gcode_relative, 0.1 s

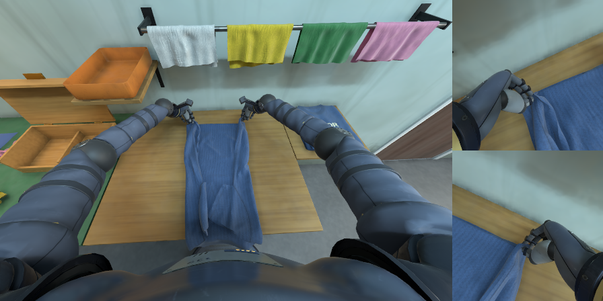R 750 -131 863, 0 30 -95, 100 0 0, 0, tips 16 44 122, 21 57 125, 4 56 124, -12 53 122, -27 55 109. L 744 154 861, 0 -30 -95, -100 -1 0, 0, tips 16 -43 123, 21 -57 125, 4 -54 125, -12 -50 122, -28 -53 109. Base. Head -3 54. Camera 123 -4 1444, 58 -3 -81, -5 -100 0

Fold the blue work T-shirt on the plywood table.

T1 G91 G1 X0.8 Y8.0 Z-0.1 A1.3 B0.4 C0.0 S0.2
T2 G91 G1 X1.4 Y-7.9 Z-0.8 A-1.5 B-0.3 C0.1 S0.3
